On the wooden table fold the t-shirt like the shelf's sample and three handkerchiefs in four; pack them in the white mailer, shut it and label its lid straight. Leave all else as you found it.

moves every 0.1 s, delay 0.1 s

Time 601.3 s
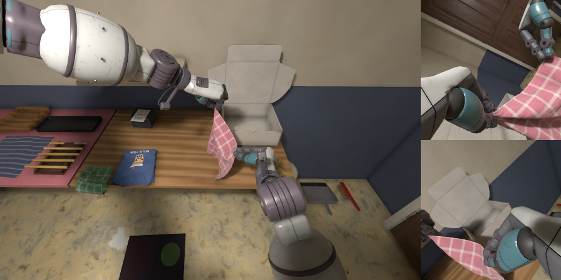C543 R529619361443547567580513559000t521551654i530563655m506559654e577661225 L510601404521584550402520508000t519451654i530437655m506439655e396504319 E500543

R506488495494511492500e499498529 L531512506503492504500
R505487497495511491500e498497534 L534511505503492504500
R504488497494510491500e502495538 L534512504502492504500
R504487497494510491500e498494538 L534511505503492504500
R504487497494510492500e489495534 L533511505503492504500
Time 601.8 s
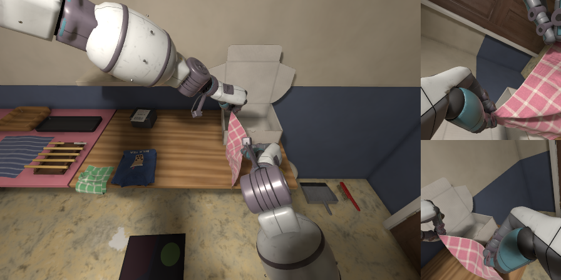C543 R533613359465560572591505540000t521551654i530563655m506559654e577659241 L526606407508583556401513495000t519451654i530437655m506439655e419498326 E500543

R502491497495509493500e486497527 L527511503502494504500
R501492499496506494500e489497521 L520506502502495503500
R499495500498503497500e494497513 L510502501
R498498500499501499500 L504501500
hold
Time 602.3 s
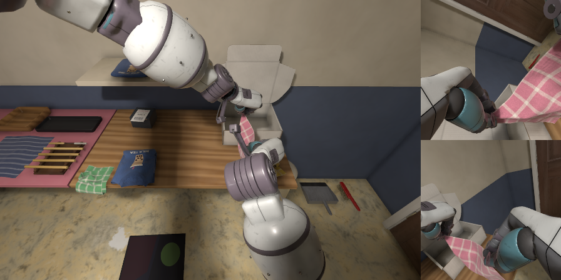C543 R535610358477566572595500530000t521551654i530563655m506558654e572658249 L534610409500581558401509487000t519451654i530437655m506439655e434495328 E500543

hold
L500500500
hold
hold
B500501500
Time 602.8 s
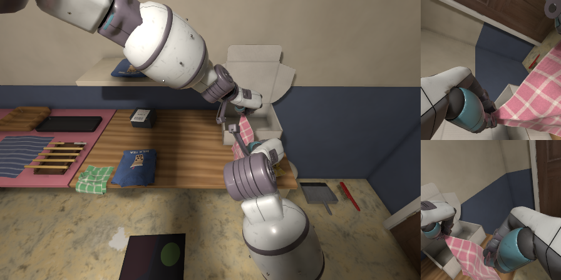C543 R535610358477566572595500530000t521551654i530563655m506558654e572658249 L534610409500581558401509488000t519451654i530437655m506439655e434495328 E500543

B500503500
B500508500
B500513500
B500518500
B500523500
